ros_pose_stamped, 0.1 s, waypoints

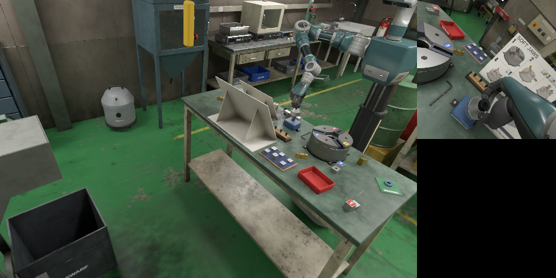R 458 -147 969, -2 -1 -100, 96 29 -2, 24, tips 14 25 125, 24 66 125, 6 62 124, -10 43 56, -22 42 51. Base. Camera 1560 751 1618, -41 -71 -58, -89 46 6
pose: {position: {x: 0.4582, y: -0.1473, z: 0.9694}, orientation: {x: -0.597, y: -0.802, z: 0.011, w: 0.004}}
gripper: {position: 0.0245}
thumb: {thumb_x: 0.0141, thumb_y: 0.0246, thumb_z: 0.1246}
index: {index_x: 0.0237, index_y: 0.0659, index_z: 0.1254}
middle: {middle_x: 0.0059, middle_y: 0.0622, middle_z: 0.1243}
ring: {ring_x: -0.0097, ring_y: 0.0432, ring_z: 0.0556}
little: {little_x: -0.0221, little_y: 0.0424, little_z: 0.0505}
base: {forward: 0.0000, left: 0.0000, turn_left: 0.000}

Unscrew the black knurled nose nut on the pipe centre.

pose: {position: {x: 0.4568, y: -0.1443, z: 0.9691}, orientation: {x: -0.838, y: -0.546, z: 0.005, w: 0.008}}
gripper: {position: 0.0346}
thumb: {thumb_x: 0.0150, thumb_y: 0.0209, thumb_z: 0.1246}
index: {index_x: 0.0237, index_y: 0.0699, index_z: 0.1254}
middle: {middle_x: 0.0069, middle_y: 0.0726, middle_z: 0.1253}
ring: {ring_x: -0.0097, ring_y: 0.0412, ring_z: 0.0596}
little: {little_x: -0.0212, little_y: 0.0401, little_z: 0.0558}
base: {forward: -0.0001, left: 0.0000, turn_left: -0.001}
